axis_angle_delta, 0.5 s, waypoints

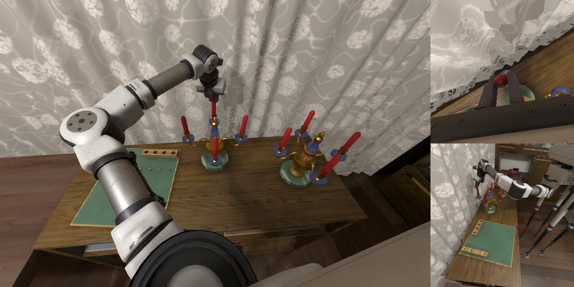R 847 -200 1071, 40 -24 -88, -52 -86 0, 19. Base. Camera 246 -23 1444, 66 -20 -73, -29 -96 0

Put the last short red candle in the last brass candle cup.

position: 0.3 -0.2 -1.1; gripper: 1.5
base: 0.0 0.0 0.0
